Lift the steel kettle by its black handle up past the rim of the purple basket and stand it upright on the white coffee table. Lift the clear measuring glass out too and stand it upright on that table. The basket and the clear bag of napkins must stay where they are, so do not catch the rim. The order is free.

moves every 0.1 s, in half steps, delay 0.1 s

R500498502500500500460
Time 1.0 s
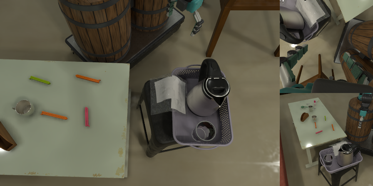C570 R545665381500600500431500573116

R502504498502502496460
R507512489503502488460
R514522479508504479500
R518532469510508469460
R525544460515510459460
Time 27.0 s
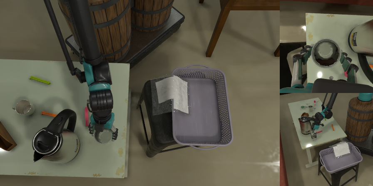C570 R465728280492594467403500523081

R500498502
R500500502
R500502502
R500504502
R500504502
R500496502
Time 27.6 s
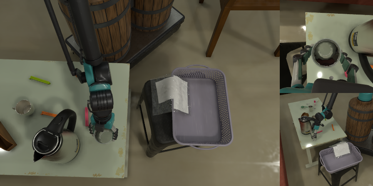C570 R465729280492594467403500523081

hold
hold
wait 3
R500496500500500500519
hold
hold
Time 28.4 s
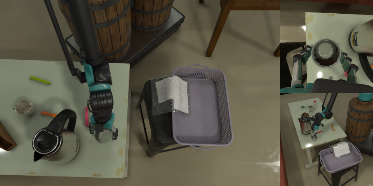C570 R465729280492594467403500523081

hold
hold
hold
hold
hold
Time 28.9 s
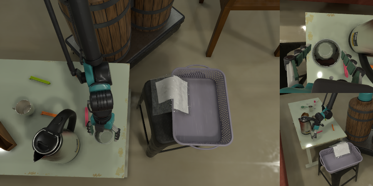C570 R465729280492594467403500523101

R500496502
R502482506
R503466512
R505444518
R504428522
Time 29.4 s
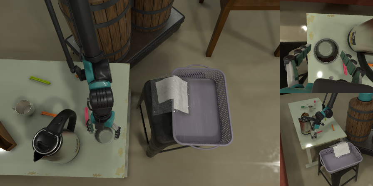C570 R466724282492594467403500523101

R504416522
R503412518
R503422514
R501436510
R501452508
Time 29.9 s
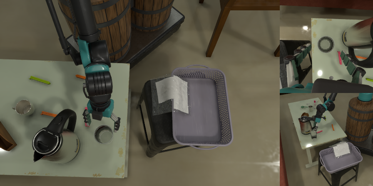C570 R467703287492594467403500523101

R502466506
R502482504
R500492502
hold
hold
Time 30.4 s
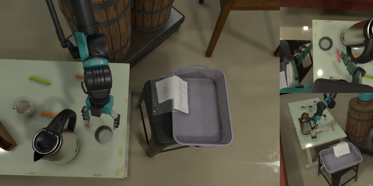C570 R467697288492594467403500523101

hold
hold
hold
hold
hold
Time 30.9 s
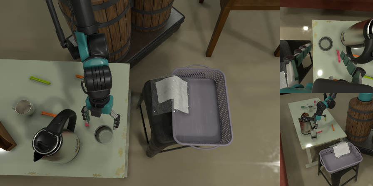C570 R467698288492594467403500523101

hold
hold
hold
hold
hold
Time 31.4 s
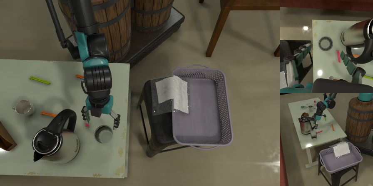C570 R467698288492594467403500523101

done
